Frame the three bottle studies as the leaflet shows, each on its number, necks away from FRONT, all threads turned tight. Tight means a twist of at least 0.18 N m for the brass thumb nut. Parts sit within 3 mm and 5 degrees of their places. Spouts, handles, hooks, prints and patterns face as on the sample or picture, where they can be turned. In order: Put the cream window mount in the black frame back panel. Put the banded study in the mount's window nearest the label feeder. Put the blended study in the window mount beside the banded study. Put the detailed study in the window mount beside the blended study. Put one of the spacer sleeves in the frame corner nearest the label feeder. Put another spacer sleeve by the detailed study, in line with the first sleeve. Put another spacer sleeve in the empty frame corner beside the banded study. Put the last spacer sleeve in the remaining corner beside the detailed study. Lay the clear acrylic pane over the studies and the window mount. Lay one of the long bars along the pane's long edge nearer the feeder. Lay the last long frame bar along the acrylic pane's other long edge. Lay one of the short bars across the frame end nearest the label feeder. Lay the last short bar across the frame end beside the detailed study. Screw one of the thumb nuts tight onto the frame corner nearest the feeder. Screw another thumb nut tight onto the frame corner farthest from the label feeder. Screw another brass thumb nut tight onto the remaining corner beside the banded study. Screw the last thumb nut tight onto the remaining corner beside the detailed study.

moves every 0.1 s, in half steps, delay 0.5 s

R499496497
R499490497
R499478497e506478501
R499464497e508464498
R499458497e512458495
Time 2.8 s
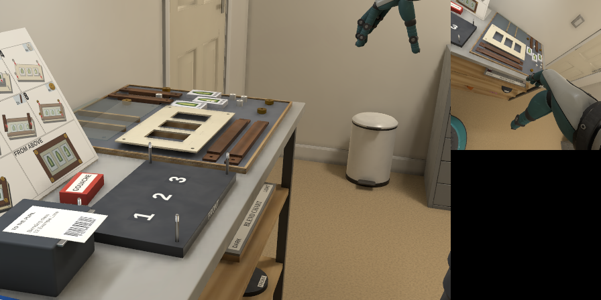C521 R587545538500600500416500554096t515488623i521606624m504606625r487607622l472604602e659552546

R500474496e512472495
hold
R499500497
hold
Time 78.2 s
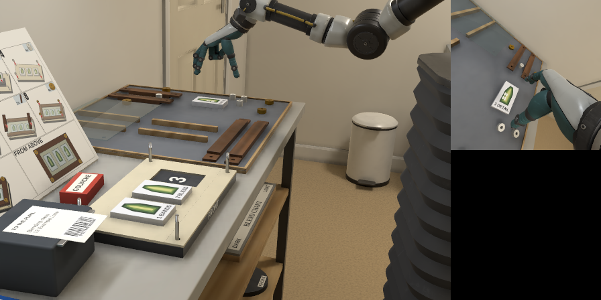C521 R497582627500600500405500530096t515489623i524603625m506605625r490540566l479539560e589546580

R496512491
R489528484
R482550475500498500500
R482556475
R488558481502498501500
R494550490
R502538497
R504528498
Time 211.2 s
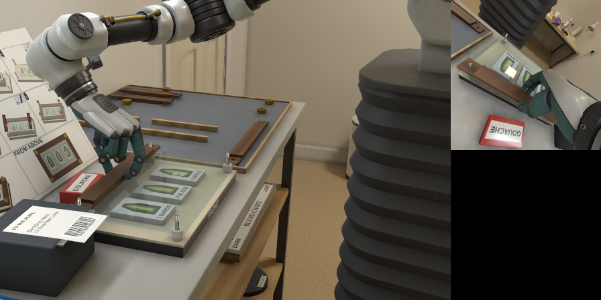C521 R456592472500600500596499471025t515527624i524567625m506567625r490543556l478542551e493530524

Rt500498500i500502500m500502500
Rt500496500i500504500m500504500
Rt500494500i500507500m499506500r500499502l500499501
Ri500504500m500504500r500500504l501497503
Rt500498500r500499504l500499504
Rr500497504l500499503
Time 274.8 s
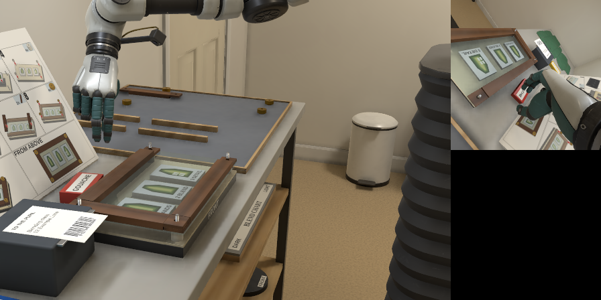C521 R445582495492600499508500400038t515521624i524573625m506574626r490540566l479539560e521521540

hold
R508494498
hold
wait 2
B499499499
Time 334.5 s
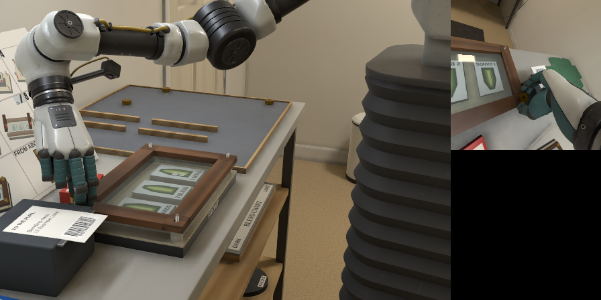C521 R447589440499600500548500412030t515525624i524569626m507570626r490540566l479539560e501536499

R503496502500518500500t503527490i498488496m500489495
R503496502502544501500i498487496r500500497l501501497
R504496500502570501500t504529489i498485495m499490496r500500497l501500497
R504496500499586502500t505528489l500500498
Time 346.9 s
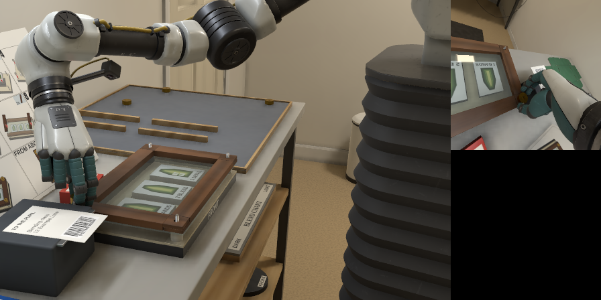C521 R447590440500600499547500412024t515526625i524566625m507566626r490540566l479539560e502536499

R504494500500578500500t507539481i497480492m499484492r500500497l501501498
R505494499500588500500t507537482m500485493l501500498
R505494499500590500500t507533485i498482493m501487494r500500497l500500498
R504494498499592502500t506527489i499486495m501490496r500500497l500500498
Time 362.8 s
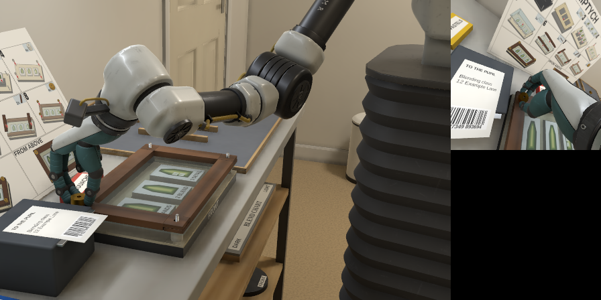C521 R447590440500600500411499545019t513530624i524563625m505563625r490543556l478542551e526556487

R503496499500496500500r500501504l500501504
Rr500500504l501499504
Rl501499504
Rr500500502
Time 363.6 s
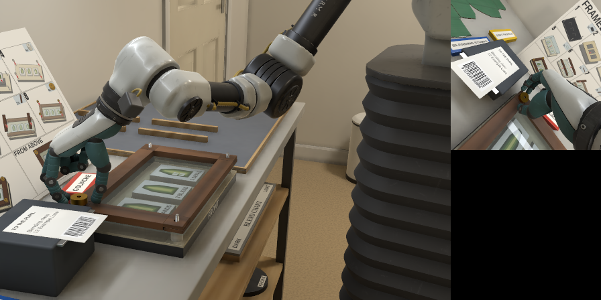C521 R447590440500600501401500489032t515523625i524570625m507570625r490541564l478540558e524560502

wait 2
R499496502t500506500i500495500m500496500
R498496503500502500500
R498496503500504500500t500506500i500495500m500496501
Rt500501499i500495500m500496500
R502496501500502500500i500495500m500495500
R502496501500506500500t500507498i499498499m500498499
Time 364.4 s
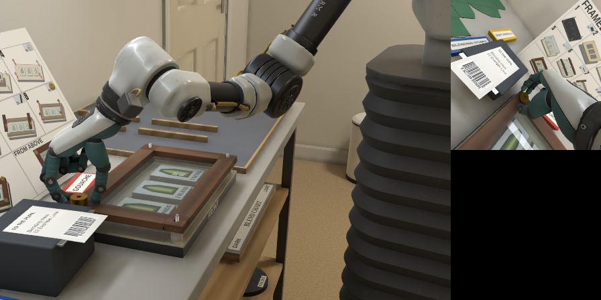C521 R447590440500600501401500489030t515524625i524569625m507569625r490540566l479539559e524560502

R502496501500522500500t502520495i498494498m499494497r500500498l500500498
R502496501500538500500t503528491i498490496m499490495r500500497l501500497
R502496501499548502500t503529489i498488495m499490495r500500497
R500496500499550502500t505532487i498486495m500488495r500500497l501501497
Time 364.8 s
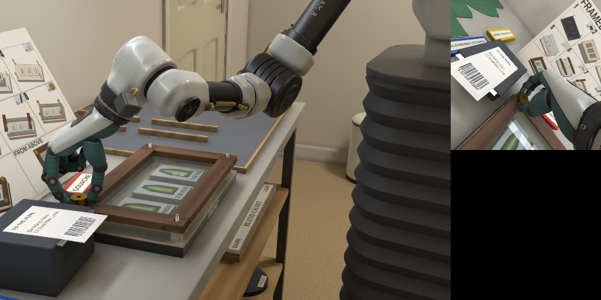C521 R446590440500600501400500491021t515527624i524562626m507563625r490540566l479539559e524559501

R499496502502550501500t507535485i497484494m500486494r500500497
R500494504502550501500t510538482i497483493m500484493r500500497l500500498
R500494504502552501500t512539481i497483493m499484492r500500497l500500498
R501494503500552500500t513535484i497485494m499485493l500500498
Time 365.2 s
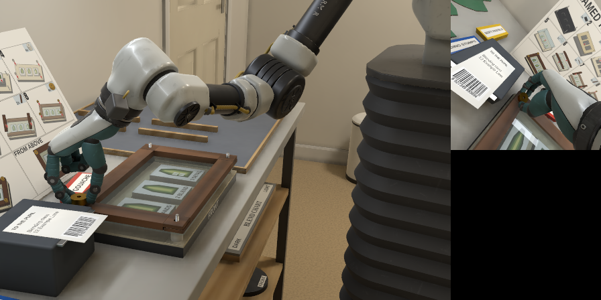C521 R447590440501600500401501512016t513530624i524562625m506561624r490540563l479539557e525559495

R501494503500552500500t514532486i497487495m498487494r500501497l500501498
R501494503500550500500t515528489i497489496m499489495l500501498
R501494503502540501500t516525491i498491497m499491496
R501494503502528501500t516523492i498492497m499492496r499501499l500501499
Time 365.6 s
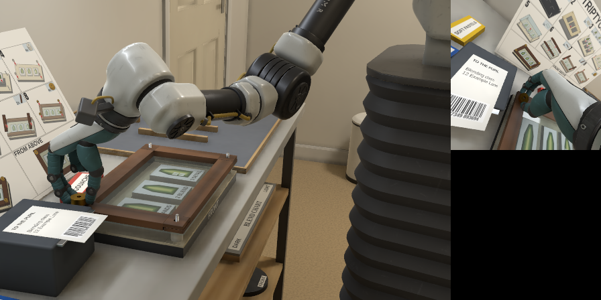C521 R447590440500600500410500544015t508531623i524560624m507561624r490540560l479540554e525555486

R502494501500520500500t517522492
R500494500499518502500t516521493i498492497m499493497r500502499
R500494500499518502500t516521493i498491497
R500494500500516500500t516524491i498489496m500491496
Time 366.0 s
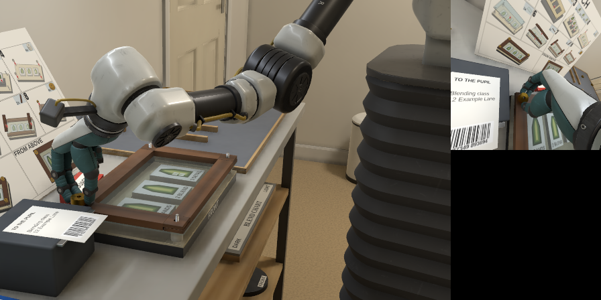C521 R447590440501600500428500569014t507532623i524560624m507561624r490541557l479541552e524550477

R500494500500512500500t516526490i498488496
Rt516527489i498487495m500490495
Rt516528488i497485494m500489495
hold
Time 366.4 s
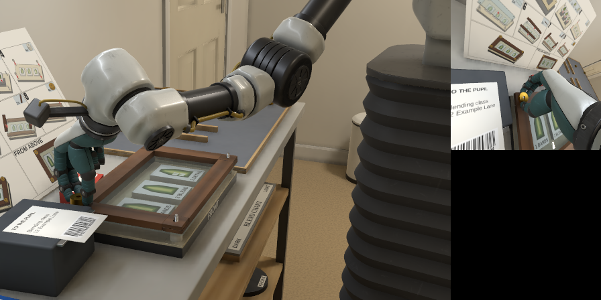C521 R447590440500600500437500578015t510532624i524562625m506561624r490543556l478541551e523547474

hold
hold
hold
Rt515527488i496483493m499492496
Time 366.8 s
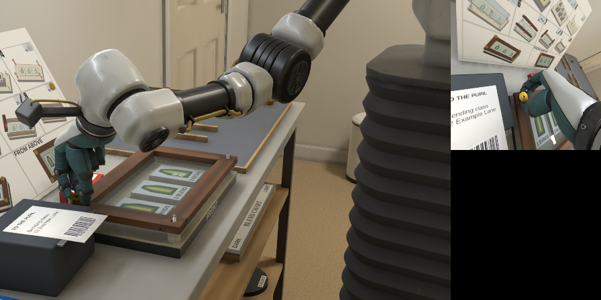C521 R446590440500600501441500581014t511532623i525562625m506561624r490543556l478541551e523545473

Rt510516495i498489497m500495498
R503494499500498500500t501503500i500498500m500499500
R503494499498482499500t499498500i500501500m501503501
R503496499498448499500t500496500i500503500m500505500
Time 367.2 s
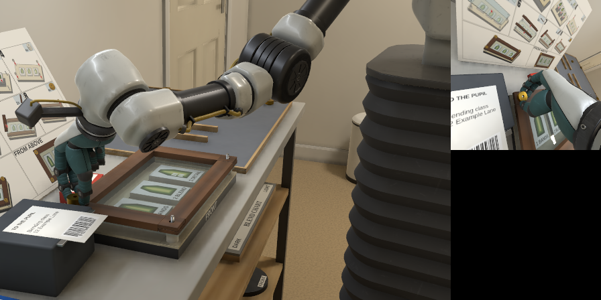C521 R446590440500600501441500581014t513533623i524564625m506559623r490543556l478541551e523545473

R502496501498416499500t501492499i499506499m500508500r500499501l500499501
R502496501499402502500t502492500i499506499m500510501r500497503l501498503
R502496504499400502500t502495501i499504500r500498506l501498505
R503498502500400500500i500499500m500503501r500499504l500499503
R503496502500412500500i500498501r500500503l500500502
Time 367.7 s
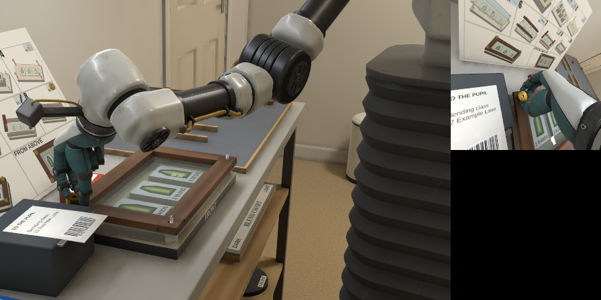C521 R446590440501600500435500576017t512532624i525566626m506560624r490543556l478541551e524549477

R503496499499448502500t501500500r500500502l500500502
hold
R503496499500498500500r500500502l500500502
Rr500500502l500500502
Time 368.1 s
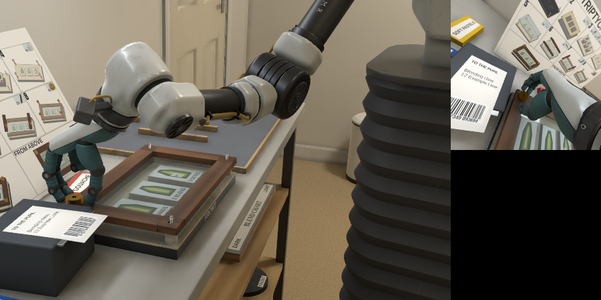C521 R446590440500600501401500512033t514524624i524572625m506570625r490540561l479539555e525559495

hold
Rr500500502l501500502
hold
R498496499
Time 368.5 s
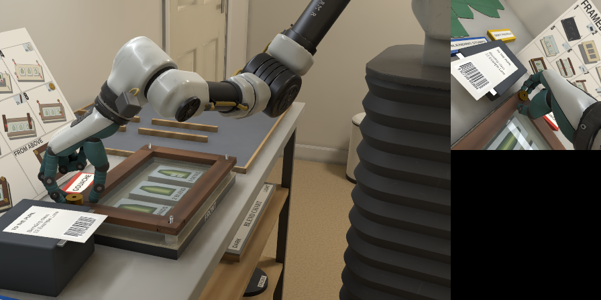C521 R446590440500600500401500489032t515524624i524570626m506570625r491540563l478539557e524560502

R494496499
R492496498
hold
hold
hold
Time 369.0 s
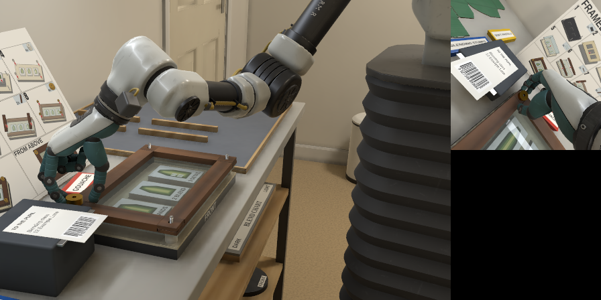C521 R446590440500600501401500489032t515524624i524570626m506570625r491540566l479539560e523559502

hold
hold
hold
R504496500t500509500i500494499m500491500
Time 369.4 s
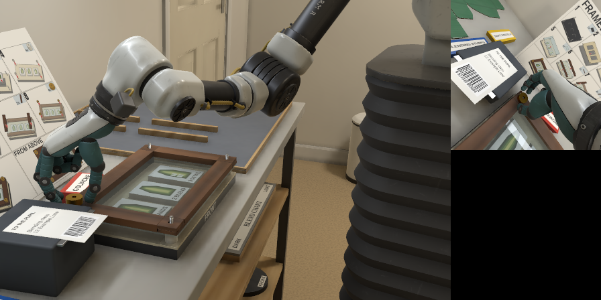C521 R445590440500600501401500489032t515524624i524570626m506570625r491540566l479539560e523559501

R504496500500502500500m500490500
R504496500500504500500t500504500i500494500m500496500
Rt500498500i500496500m500497500
R503496499500502500500i500498500m501500500
R503496499500506500500t502517495i499494498m500492497r499500499l500500499
R504496500500522500500t503530489i498488495m499487494r500500497l500500497
R504496500499538502500t504532487i497486494m499485493r500500497
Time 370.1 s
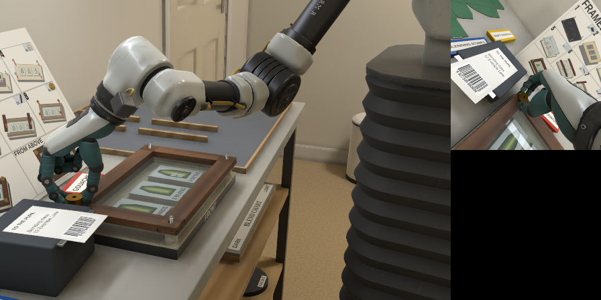C521 R445590440500600501400500491021t515529625i524565625m506563625r491540566l479539560e523559501

R502496501500548500500i497485495m499485493r500500497l501500497
R502496501500550500500t507534485i497483494m499482491r500500497l501501497
R502496501500550500500t510537482i497482493m499480490r500500497
R502496504502548501500t512538481r500500497l500500498
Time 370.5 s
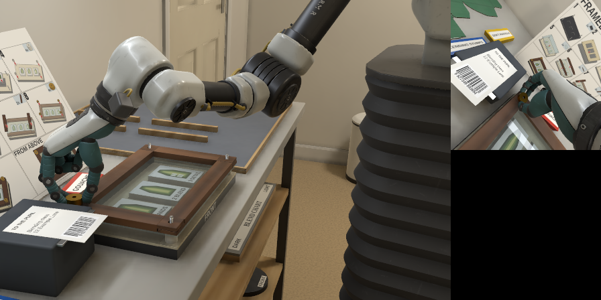C521 R445590440500600501400500496017t514531624i524563625m506562625r490540565l479539559e523559499

R502494504502538501500t514535484i498485494m502483492r500500497l500500498
R502494501500526500500t515531487i498486495m502487494l500500498
R502494501500520500500t515528489i497488495m501488494r500501498l500501498
R502494501500518500500t515524491i496490496m500490495
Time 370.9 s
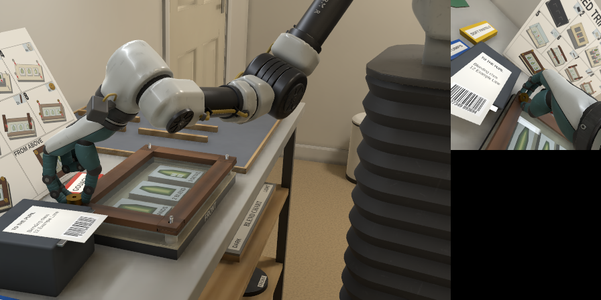C521 R445590439500600500404500529014t508532623i523561624m504561624r490540561l479540555e525557490

R502494501500518500500t516520493i497492497m501492496l500501499
R502494501500516500500t516518495i497492498m501493497r499501499l500501499
R502496501500496500500t516517495
Rt516518494r499501499
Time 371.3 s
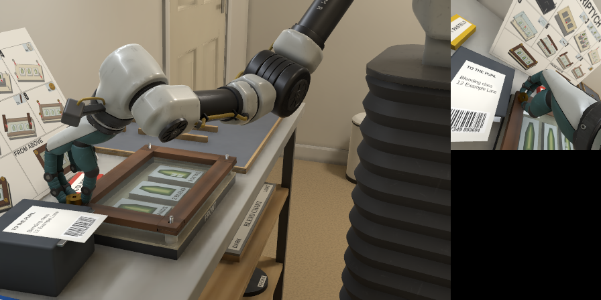C521 R445590440500600500412500547013t507533623i525561625m505560624r491540558l479540553e525554484

Ri498490497r500502499
hold
Rt511519494i499489496m499496498
R501498498500500500500t511523492i498487495m499494497
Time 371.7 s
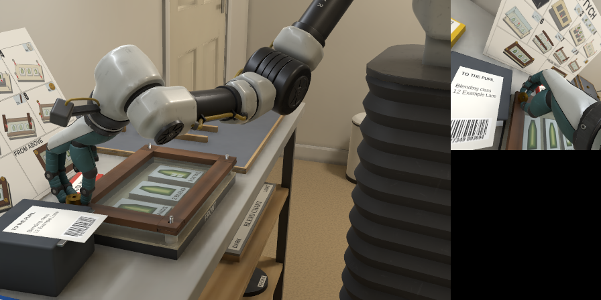C521 R445590440500600501416500554017t510531624i524563625m507561625r490541557l478542551e524553482

hold
Rm500496498
hold
Rt509517495i499490497m500497499
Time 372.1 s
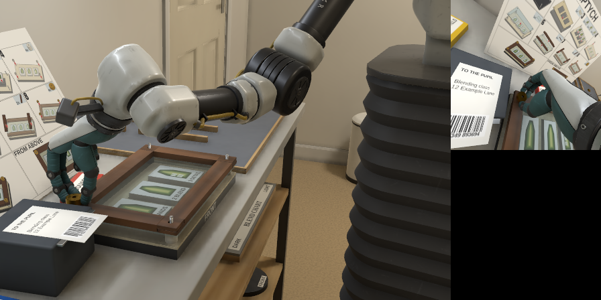C521 R446590441501600501414500551016t513530624i523564625m506558624r490543556l478542551e525553483

R500496496t503506499i500497499m500499500
R500496493t500499500i500501500m500501500
R500496493t500497500i499503500m500503500
Rt501495500i499505500m500505500
Rt503491500i500510500m500514501r500498504l500499501
Ri500506500m500515501l501498505
Rt502496500r500498507l500499504
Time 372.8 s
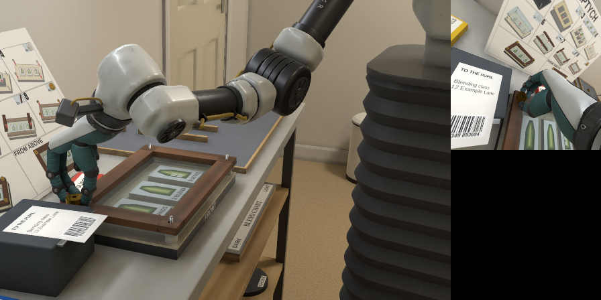C521 R445590440501600501414500551018t512529624i524565625m506558624r490543556l478542551e524553483

R503496502499500502500m500503500r500500504l500499503
Rm501499500r500500504l500500502
Ri501500500r500500502
Rr500500502l500500502
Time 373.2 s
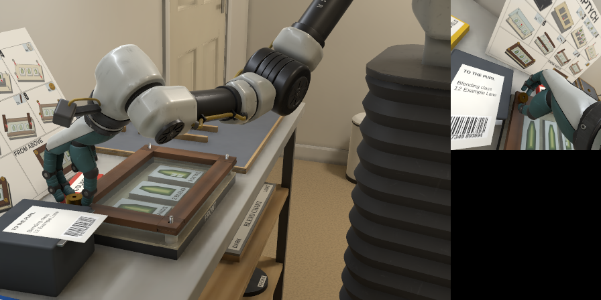C521 R445590440501600501414500551038t515520624i523573625m506573625r490541559l479540554e524553482

R502492501r500500502
R502478501l500500502
R502464501r500499501
R502458501l501500501
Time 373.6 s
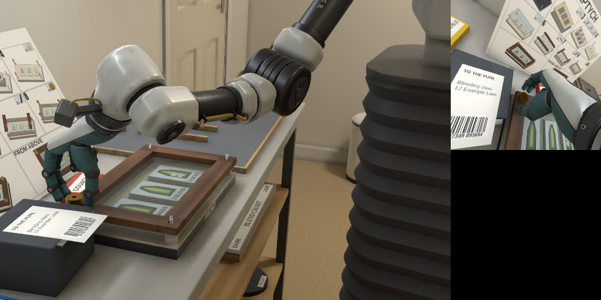C521 R445590440500600501414500551038t515520624i524573625m507574625r490541564l478540557e525553483

R504462500
R504474500l501499501
hold
hold
hold
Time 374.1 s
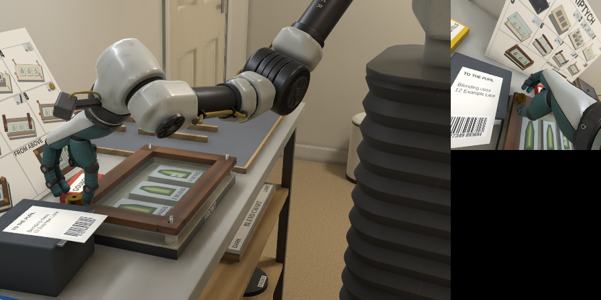C521 R445586440500600500414500551038t515520624i524573625m507574625r490540566l478540559e524553483

R502496501 B498499496
B493496486
B484492472
B476489457
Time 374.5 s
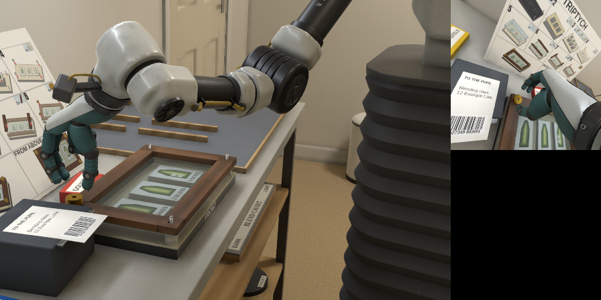C521 R445582440500600501414500551038t515520624i524573625m507574625r490540566l479539560e523552482

B468486444
B463483433
B458481426
B457481422
B457481423
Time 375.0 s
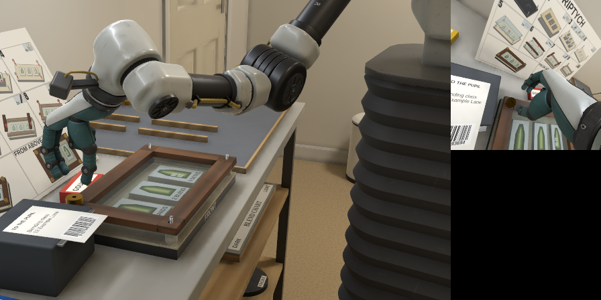C521 R441583457500600501418499557038t515520624i524573625m507574625r490540566l479539560e522552495

B460482427
B463484434
B469486444
B476489456
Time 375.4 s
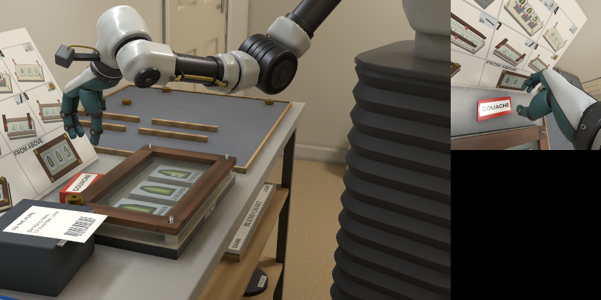C521 R438582503500600500429500570038t515520624i524573625m507574625r490540566l479539560e525552531

B485493471
B493497486
hold
hold
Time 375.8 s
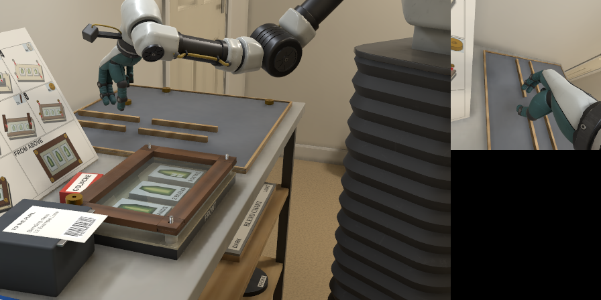C521 R444582556500600500445500583038t515520624i524573625m507574625r490540566l479539560e534552563

hold
hold
hold
hold
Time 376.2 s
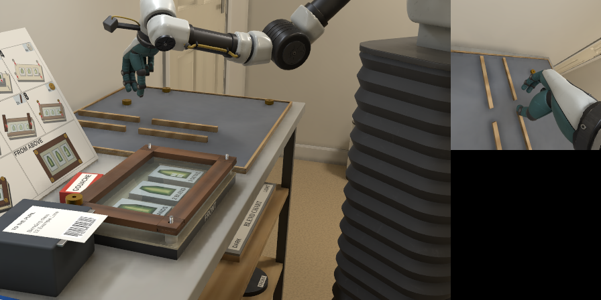C521 R449582573500600500451500587038t515520624i524573625m507574625r490540566l479539560e537552571

hold
hold
R498496515500488500500
R494496534500476500500
